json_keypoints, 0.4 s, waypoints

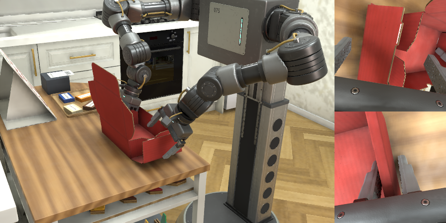R 541 -121 24, 43 -1 -90, -2 -100 0, 24. L 547 175 88, 28 -55 -79, -3 -82 57, 110. Base. Camera 1123 1066 657, -51 -76 -41, -83 56 1
{"right": {"points": [488.7, -119.8, 132.4, 541.2, -98.4, 24.3, 540.1, -142.8, 24.1]}, "left": {"points": [513.3, 240.9, 182.4, 545.6, 121.4, 125.0, 549.2, 228.4, 51.3]}, "base": [0.0, 0.0, 0.000]}

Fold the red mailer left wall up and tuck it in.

{"right": {"points": [488.2, -119.9, 116.8, 545.9, -100.5, 11.0, 544.2, -144.9, 11.3]}, "left": {"points": [518.6, 239.7, 179.4, 550.7, 120.2, 121.8, 554.0, 227.3, 48.2]}, "base": [0.0, 0.0, -0.001]}
